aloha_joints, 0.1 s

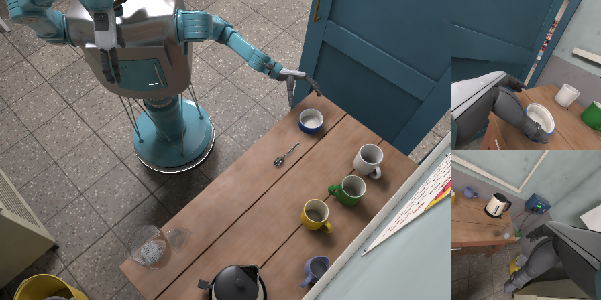R joints 158 -7 -80 60 -77 105 -109, 401 81 1308, 0 0 -100, 100 0 0, 96, tips 15 -12 123, 21 106 124, 4 106 125. L joints -34 7 59 135 1 -48 117, 238 633 895, 83 37 -42, 40 -91 0, 96, tips 15 12 123, 21 -106 124, 4 -106 125. Torso joints 224. Camera 1045 405 2048, -46 -5 -89, -2 100 -5
[-0.591, 0.128, 1.023, 2.365, 0.022, -0.841, 2.045, 1.00, 0.015, 0.012, 0.123, 0.021, -0.106, 0.124, 0.004, -0.106, 0.125, 2.753, -0.122, -1.403, 1.049, -1.337, 1.839, -1.911, 1.00, 0.015, -0.012, 0.123, 0.021, 0.106, 0.124, 0.004, 0.106, 0.125, 0.224]

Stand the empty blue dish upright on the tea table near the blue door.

[-0.658, 0.142, 1.097, 2.440, 0.107, -0.894, 2.054, 1.00, 0.015, 0.013, 0.123, 0.021, -0.106, 0.124, 0.004, -0.107, 0.125, 2.752, -0.122, -1.404, 1.050, -1.337, 1.838, -1.911, 1.00, 0.015, -0.012, 0.123, 0.021, 0.106, 0.124, 0.004, 0.106, 0.125, 0.224]
